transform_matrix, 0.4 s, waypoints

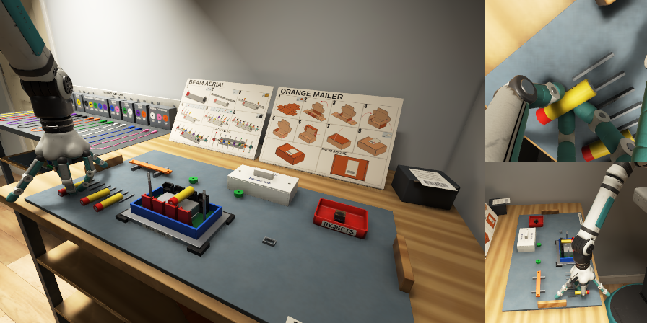R 579 285 25, 0 0 -100, -21 -98 0, 17, tips 0 -16 146, 111 -36 131, 9 14 146, -10 14 146, -108 -35 133. Base. Camera 166 -254 338, 90 21 -38, 25 -97 5
matrix: 0.977 -0.213 0.000 0.579 -0.213 -0.977 0.002 0.285 -0.001 -0.002 -1.000 0.025; gripper: 0.017; thumb: 0.000 -0.016 0.146; index: 0.111 -0.036 0.131; middle: 0.009 0.014 0.146; ring: -0.010 0.014 0.146; little: -0.108 -0.035 0.133
base: 0.000 0.000 0.000

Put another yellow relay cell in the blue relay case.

matrix: 0.977 -0.213 0.000 0.579 -0.213 -0.977 0.003 0.284 0.000 -0.003 -1.000 0.042; gripper: 0.002; thumb: 0.000 -0.007 0.142; index: 0.100 -0.033 0.140; middle: 0.006 0.006 0.142; ring: -0.007 0.007 0.142; little: -0.101 -0.033 0.139
